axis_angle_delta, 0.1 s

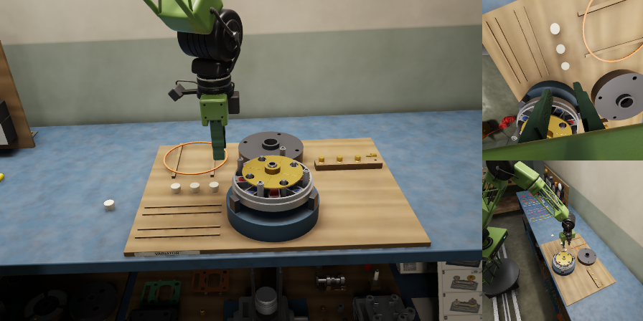R 812 7 114, -1 -1 -100, 86 52 -1, 37. Base. Camera 218 -441 538, 71 48 -51, 54 -84 -4

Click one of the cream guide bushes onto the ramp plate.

position: 0.1 2.0 -4.2; rotation: 0.08 -0.03 1.00 6.0
base: 0.0 0.0 0.0
